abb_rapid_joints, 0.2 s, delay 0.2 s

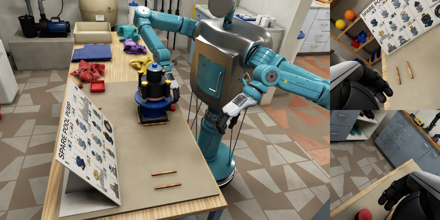R joints 114 31 -119 124 82 -29 9, 373 -17 82, -1 0 -100, 9 100 0, 40, tips 15 20 124, 24 74 125, 7 75 125. L joints 135 94 -109 129 77 -73 37, 432 391 214, 0 0 -100, -100 0 0, 31, tips 15 -24 124, 24 -70 126, 6 -70 125. Torso joints 246. Base. Camera 995 765 735, -48 -65 -59, -83 56 7
T_ROB_R: MoveAbsJ [113.7,31.3,-118.9,123.6,82.1,-28.6,8.8], vmax, fine, tool0;
T_ROB_R: g_MoveTo 39.6;
T_ROB_R: Set_thumb [14.9,19.7,124.2];
T_ROB_R: Set_index [23.6,74.0,125.4];
T_ROB_R: Set_middle [6.7,74.6,125.3];
T_ROB_L: MoveAbsJ [134.8,94.3,-108.6,129.2,76.6,-73.5,36.8], vmax, fine, tool0;
T_ROB_L: g_MoveTo 30.8;
T_ROB_L: Set_thumb [15.4,-23.9,124.2];
T_ROB_L: Set_index [24.1,-69.8,125.6];
T_ROB_L: Set_middle [6.4,-69.6,125.4];
Set_torso [245.8];
Set_base [0.0,0.0,0.0];

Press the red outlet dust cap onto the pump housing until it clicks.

T_ROB_R: MoveAbsJ [106.4,28.2,-119.5,121.3,68.7,-28.6,17.4], vmax, fine, tool0;
T_ROB_R: g_MoveTo 39.4;
T_ROB_R: Set_thumb [15.0,19.5,124.2];
T_ROB_R: Set_index [23.6,73.4,125.4];
T_ROB_R: Set_middle [6.7,74.7,125.3];
T_ROB_L: Set_thumb [15.3,-24.1,124.2];
T_ROB_L: Set_index [24.1,-70.2,125.6];
T_ROB_L: Set_middle [6.4,-68.9,125.0];
Set_base [0.1,-0.1,0.0];
